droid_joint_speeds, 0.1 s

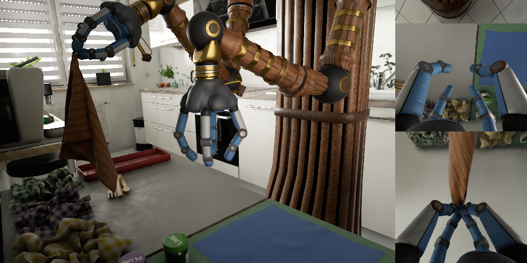R joints -23 17 9 117 -14 -75 -36, 817 -103 1168, 86 0 -50, 36 70 61, 7, tips 0 -14 177, 7 -2 174, 1 13 175, -10 1 175. L joints -5 13 -8 103 2 -116 -32, 614 141 903, 0 0 -100, -70 71 0, 64, tips 0 42 179, 42 0 179, 0 -42 179, -42 0 179. Torso joints 493. Base. Camera 1007 630 1100, -58 -79 -22, -80 60 -5

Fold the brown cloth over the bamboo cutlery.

[-0.01, 0.03, -0.01, 0.01, -0.01, -0.04, 0.00, 1.00, 0.000, 0.000, 0.000, 0.000, 0.000, 0.000, 0.000, 0.000, 0.000, 0.000, 0.000, 0.000, 0.00, 0.00, 0.00, 0.00, 0.00, 0.00, 0.00, 0.67, 0.000, 0.000, 0.000, 0.000, 0.000, 0.000, 0.000, 0.000, 0.000, 0.000, 0.000, 0.000, 0.000, 0.000, 0.000, 0.00]
